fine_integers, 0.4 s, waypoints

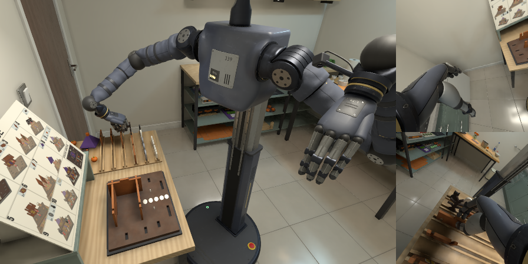R 326 -501 91, -8 -16 -98, -91 41 0, 11, tips 15 35 125, 24 60 125, 7 61 125, -10 40 66, -21 40 59. L 288 426 448, 0 0 -100, -100 0 0, 96, tips 15 12 123, 21 -106 124, 4 -106 125, -13 -107 122, -28 -104 102. Base. Camera 720 514 731, -58 -61 -54, -73 68 3
32637,-50050,9107,16263,-25060,1405,1097,1499,3461,12466,2360,5994,12539,665,6122,12498,-986,3995,6579,-2114,3956,5912,28795,42621,44755,22205,-22211,2,9600,1503,1198,12309,2111,-10566,12424,400,-10620,12530,-1256,-10690,12154,-2816,-10437,10222,0,0,0

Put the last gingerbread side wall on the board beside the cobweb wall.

32626,-50101,7629,16261,-25062,1420,0,1499,3965,12467,2361,5482,12540,667,5339,12507,-993,4005,6571,-2088,3959,5918,28788,42597,44765,22204,-22215,0,9600,1503,1198,12309,2111,-10566,12424,400,-10620,12530,-1256,-10690,12154,-2816,-10437,10222,1,-3,-3
